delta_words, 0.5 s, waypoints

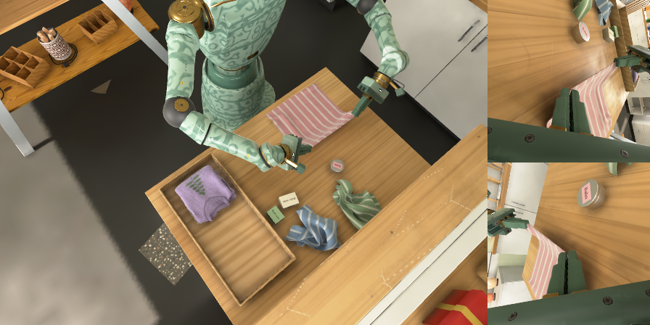R 219 936 395, 75 55 36, -13 67 -73, 2. L 412 941 541, -53 57 -63, -76 -65 5, 2. Base. Camera 1011, -1 94 34, 100 1 0

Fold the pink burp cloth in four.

R left 11 up 12 away 11 tipnear 8 ccw 4 tipright 13 close 1 L left 10 up 12 away 13 tipnear 15 cw 4 tipright 4 close 1 B500500500
